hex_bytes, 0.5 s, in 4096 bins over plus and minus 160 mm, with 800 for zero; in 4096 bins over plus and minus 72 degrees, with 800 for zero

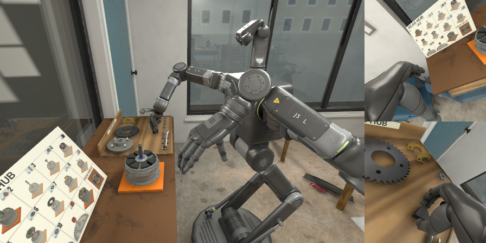R -179 582 1119, 0 100 0, -43 0 90, 32, tips 15 22 124, 23 69 126, 6 69 125, -10 40 66, -22 39 60. L 54 316 426, 0 100 0, 97 0 23, 96, tips 15 12 123, 21 -106 124, 4 -106 125, -13 -107 122, -28 -104 102. Base. Camera 617, 0 43 90, 100 0 0

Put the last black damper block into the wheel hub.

800800800800800800E048078477F17FD7D17F28007D17FC8008007F38058077F3800800800800800800000800800800800800800800800800800800800800800800800800800
